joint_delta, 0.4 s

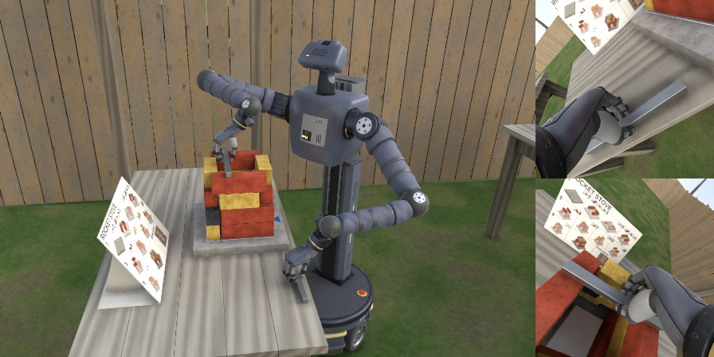R joints 117 36 -103 125 79 -101 122, 459 -153 313, 0 1 -100, 79 -61 -1, 14, tips 15 30 124, 21 59 125, 5 59 125, -12 61 121, -28 55 110. L joints 26 53 -43 99 62 -49 -10, 516 251 18, 1 0 -100, -77 64 -1, 14, tips 16 -29 124, 23 -58 126, 4 -59 125, -13 -58 122, -27 -54 109. Torso joints 648. Base. Camera 1464 1002 951, -66 -62 -43, -68 73 0

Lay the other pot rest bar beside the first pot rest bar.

R500501500501501500500486t502517495i499490496m500494497r499499499l500500500 L508509505517503485511486t501472489i498518492m500507497r500503499l500499500 B500500500
